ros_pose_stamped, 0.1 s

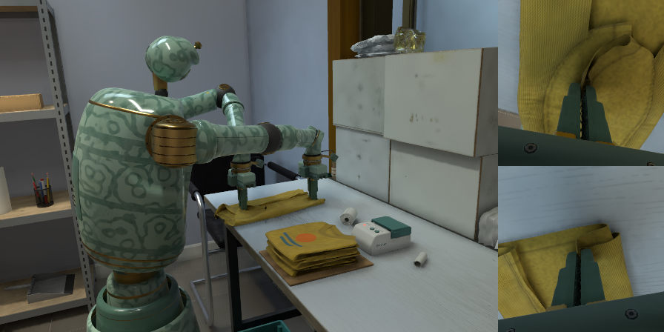R 640 41 774, 0 1 -100, 13 -99 -1, 3. L 377 56 779, -1 0 -100, 12 -99 0, 4. Base. Camera -52 -1160 1228, 34 91 -24, 93 -37 -6
right_pose: {position: {x: 0.6403, y: 0.0413, z: 0.7738}, orientation: {x: -0.998, y: -0.065, z: -0.002, w: 0.003}}
right_gripper: {position: 0.0031}
left_pose: {position: {x: 0.3774, y: 0.0562, z: 0.7791}, orientation: {x: 0.998, y: 0.061, z: -0.007, w: 0.002}}
left_gripper: {position: 0.0039}
base: {forward: 0.0000, left: 0.0000, turn_left: 0.000}

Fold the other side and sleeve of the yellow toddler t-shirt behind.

right_pose: {position: {x: 0.6409, y: 0.0407, z: 0.7737}, orientation: {x: -0.998, y: -0.064, z: -0.004, w: 0.003}}
right_gripper: {position: 0.0059}
left_pose: {position: {x: 0.3779, y: 0.0585, z: 0.7789}, orientation: {x: 0.998, y: 0.061, z: -0.007, w: 0.001}}
left_gripper: {position: 0.0063}
